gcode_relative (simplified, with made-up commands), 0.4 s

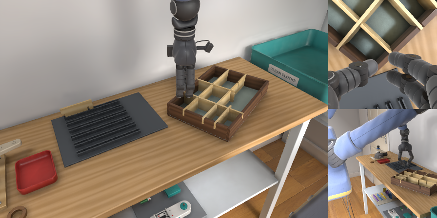R 658 -83 976, 2 0 -100, -90 44 -2, 13, tips 0 -18 176, 15 18 178, -15 17 178. Base. Camera 76 289 1425, 71 -36 -61, -48 -88 -4

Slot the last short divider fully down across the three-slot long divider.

G91 G1 X36.0 Y49.3 Z0.1 A0.2 B0.5 C-26.6 S14.1
